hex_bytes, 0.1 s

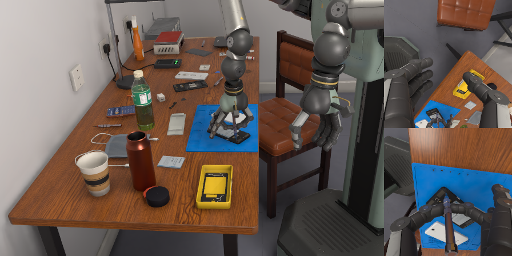R 88 708 1218, 0 100 10, -100 0 -6, 5, tips 0 -13 129, 23 81 144, 0 10 131, -23 81 144. L 245 554 861, -16 98 -8, -90 -18 -40, 52, tips 0 36 145, 23 -34 146, 0 -34 146, -23 -34 146. Base. Camera 770, -4 49 87, 100 8 0

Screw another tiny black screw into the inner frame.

802800818800800800FFF80080080080080080080080080080080080080080080080080080095C800800800800800800800800800800800800800800800
